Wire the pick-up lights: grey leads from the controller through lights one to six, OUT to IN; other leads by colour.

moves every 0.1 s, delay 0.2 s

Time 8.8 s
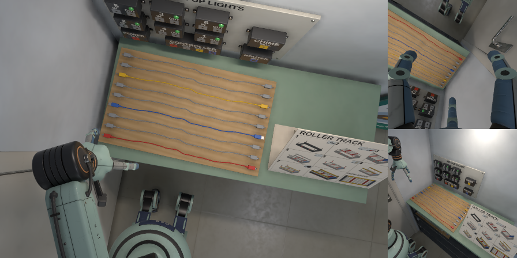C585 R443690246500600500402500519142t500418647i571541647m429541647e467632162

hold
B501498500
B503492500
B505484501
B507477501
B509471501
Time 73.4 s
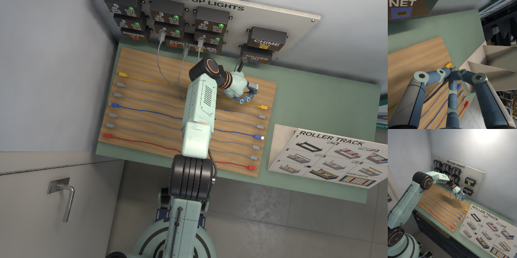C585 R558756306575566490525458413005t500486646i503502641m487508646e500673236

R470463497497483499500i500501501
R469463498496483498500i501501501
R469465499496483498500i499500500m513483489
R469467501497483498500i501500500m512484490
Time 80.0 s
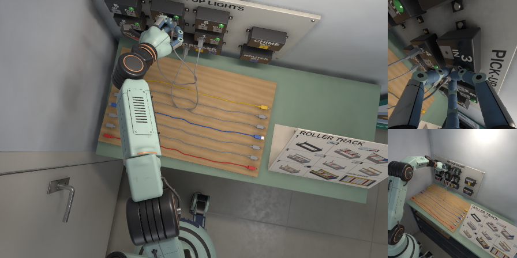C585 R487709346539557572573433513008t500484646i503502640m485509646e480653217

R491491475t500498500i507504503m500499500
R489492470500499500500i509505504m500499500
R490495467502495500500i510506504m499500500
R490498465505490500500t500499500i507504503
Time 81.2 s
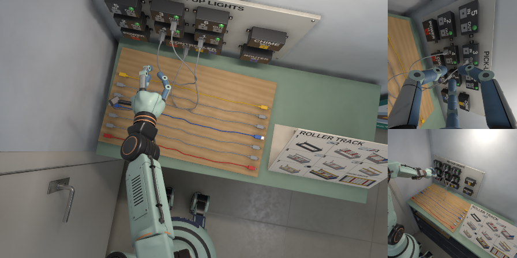C585 R472707307504543590568432529025t500479646i518511647m482510647e489634180

R490515493503486503500
R487519497502484504500
R486522502501483504500
R485527509500482504500
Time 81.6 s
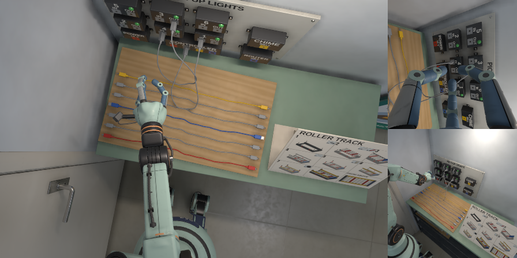C585 R468712303486539591564434538025t500479646i518511647m482510647e489633178

R484530514499482504500
R484533519498482504500
R485534524498482504500
R485535526497482503500
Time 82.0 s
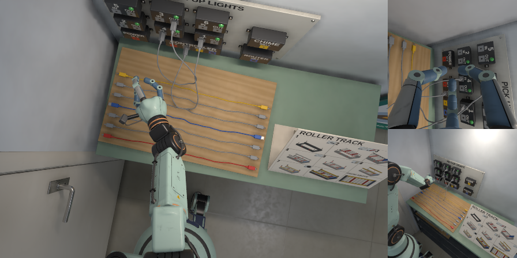C585 R459725307458537582555438556025t500479646i518511647m482510647e490637192

R485535526496482501500
R485535526495483500500
R484536526495483500500
R485536524495483499500
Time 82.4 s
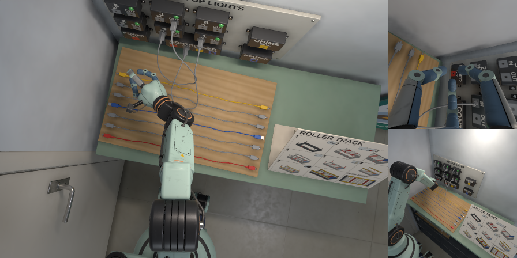C585 R452740317436540566540444573025t500479646i518511647m482510647e492649214

R487537520494483498500
R488540514494484498500
R490541509495484497500
R491537506496486496500
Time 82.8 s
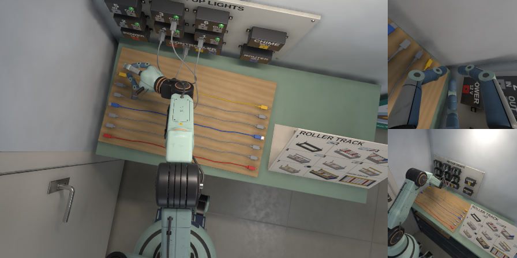C585 R445757326422546543518451585025t500479646i518511647m482510647e493667232

R492532504496488497500
R494525502497491497500
R496519502498493498500
R497510501499496499500
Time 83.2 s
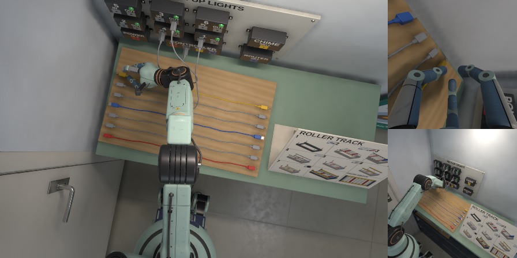C585 R442773327418552523498457590025t500479646i518511647m482510647e492685243

hold
hold
hold
R492504502500501500500
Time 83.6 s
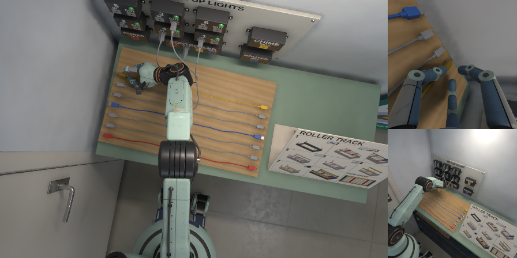C585 R441777328418554518493458590025t500479646i518511647m482510647e492691246

R485508503
R483511502500501499500
R487511502
R492510501500501500500
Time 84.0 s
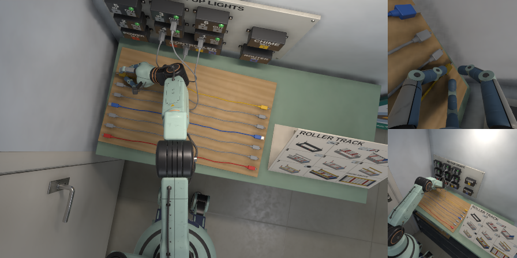C585 R437778328418554519493458591025t500479646i518511647m482510647e490692246

R496508500
R498505500
Rt500499501
Rm499500500
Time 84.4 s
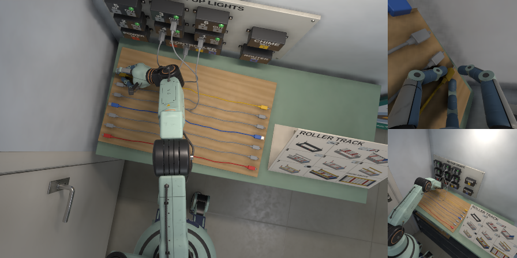C585 R433783329418554520494458591024t500480646i518511647m482511647e488695247

Rt500497502
hold
Rt500496502m498499500
R500502501
Rt500495502
Rm498499500
Rt500494502
hold
Rt500494502
Rt500494502
Rt500493502m498500500
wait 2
Rt500493502m498500501
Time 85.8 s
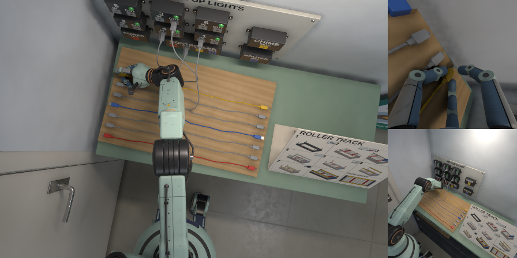C585 R433783329418554520494458591024t500480646i518511647m482510646e488695247

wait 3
Rt500493503m498501501
hold
hold
Rt500503501i496497500m504498500
R500504500t500505500
Rt500506500i496497500m505497500
Rt500506500i495497500m505497500
